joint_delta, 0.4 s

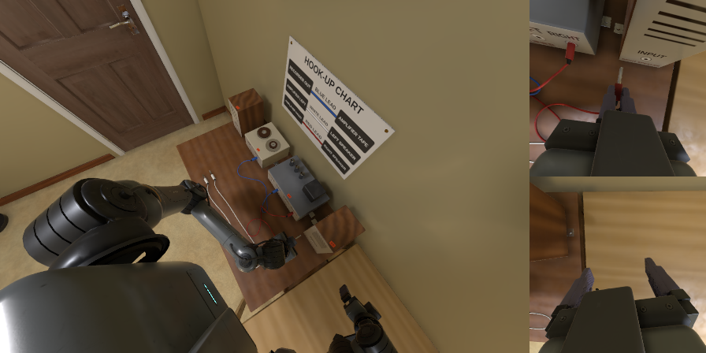R joints -27 -8 7 131 2 -83 -12, 337 -268 140, 34 0 -94, 1 -100 0, 94. L joints 15 24 -85 110 50 -75 26, 319 13 77, 47 -8 -88, -18 -98 0, 13. Torso joints 595. Base. Head 49 66. Camera 199 45 865, 27 31 -91, 75 -66 0

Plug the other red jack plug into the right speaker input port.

R500500501500500500499500 L502479496477500501503487 E499500
